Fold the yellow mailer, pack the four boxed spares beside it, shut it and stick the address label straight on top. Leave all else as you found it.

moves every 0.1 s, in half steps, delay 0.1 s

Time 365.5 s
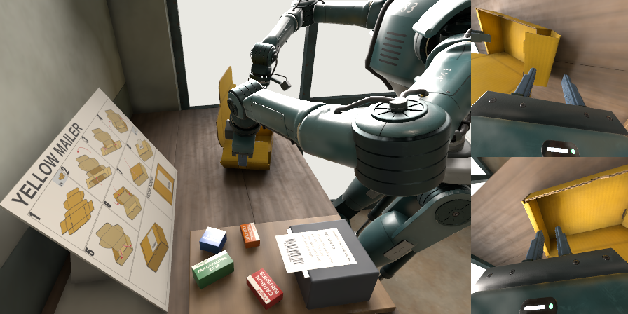C532 R514602472489599503482501402024e560525529 L504596408498586551485550415052e542538316

hold
L500524511516500496500
L502544521532500494500
L503548529534500493500
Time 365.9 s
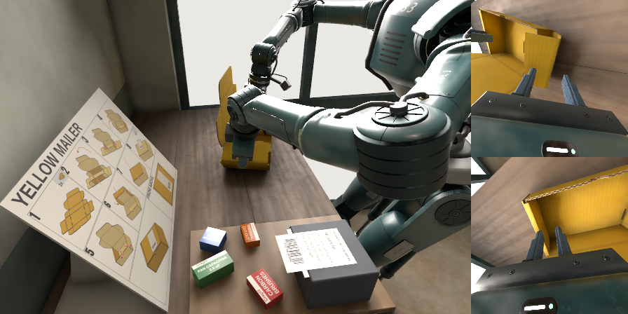C532 R514602472489599503482501402024e560525529 L504599409499582557486556419052e542539315

L503534540526500496500
L506516547e484512519
L509502548498500501500e473500528
L507496549486500502500
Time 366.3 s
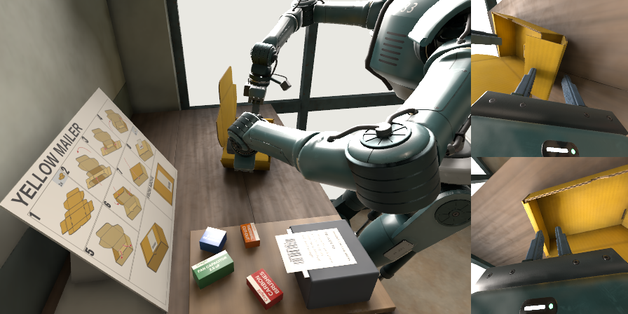C532 R514602472489599503482501402024e560526529 L506604417501573569488568428052e543545317

L508496546477500503500
L506500536470500506500
L502504527466500507500
L501510519462500507500
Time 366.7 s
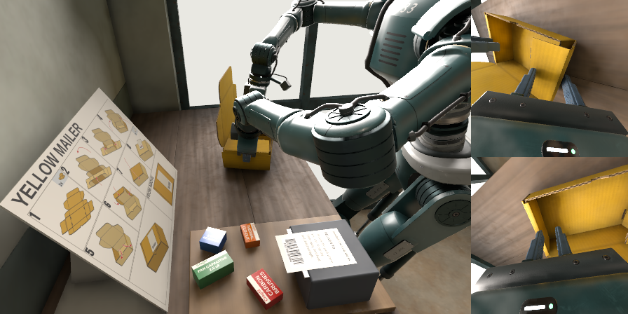C532 R514602472489599503482501402024e560526529 L507604426499584555485554417052e535543325

L500514511462498507500
L498518505462498507500
L498522501461500505500
L497524497461500505500
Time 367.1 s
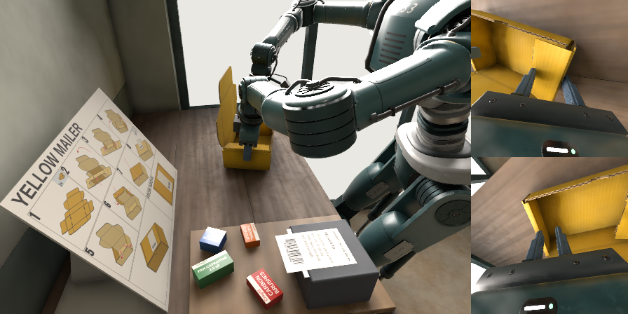C532 R514602472489599503482501402024e560526529 L507606427494595530484529406052e527540337

L498526494464500506500
L496526489468500506500
L496530484474500504500
L497522486482500503500
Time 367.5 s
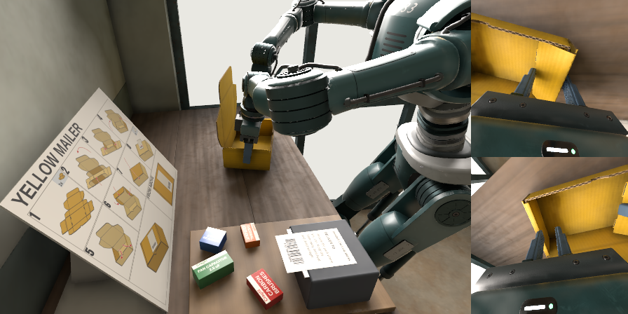C532 R514602472489599503482501402024e560526529 L507611426490599507483505402053e522538349

hold
L497502499497500499500
hold
hold
